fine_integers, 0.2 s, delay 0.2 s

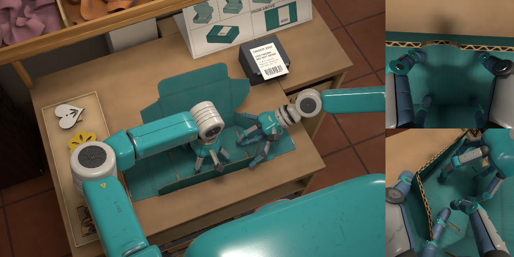R 408 -52 29, 0 84 -54, 100 -1 -1, 126, tips 0 -74 120, 10 0 123, 0 87 115, -6 0 123. L 411 52 14, 1 -1 -100, -73 68 -1, 100, tips 0 58 123, 56 0 122, 0 -55 123, -61 0 123. Base. Camera -56 225 1168, 43 -13 -89, -33 -94 -2
40806,-5219,2901,-16283,-16049,-8803,12610,0,-7360,12023,998,0,12339,0,8700,11531,-639,0,12344,41142,5175,1400,-12526,28782,-158,9998,0,5834,12277,5587,0,12239,0,-5504,12288,-6136,0,12261,0,0,0

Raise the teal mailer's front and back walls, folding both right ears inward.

40848,-4692,2819,-16221,-16082,-8769,11127,0,-5256,12323,34,0,11903,0,6597,12532,251,0,11912,40864,5187,-20,-12546,28851,-159,10032,0,5744,12329,5673,0,12306,0,-5651,12326,-5703,0,12376,0,-1,0
